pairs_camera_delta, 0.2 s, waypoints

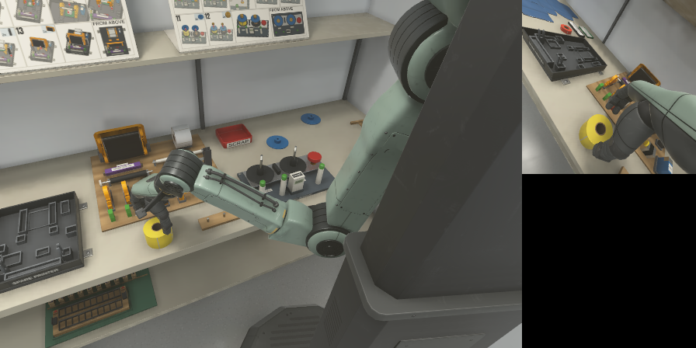R -277 116 840, -6 74 67, -75 -47 46, 78, tips 20 8 149, 31 105 150, 8 104 149, -13 49 79. Base. Camera 747, 6 -74 -67

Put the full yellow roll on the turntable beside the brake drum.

position x=-1 y=+8 z=+7 thumb thumb_x=+0 thumb_y=+0 thumb_z=+0 index index_x=+0 index_y=+0 index_z=+0 middle middle_x=+0 middle_y=+0 middle_z=+0 ring ring_x=+0 ring_y=+0 ring_z=+0 | base forward=+0 left=+0 turn_left=+0.0
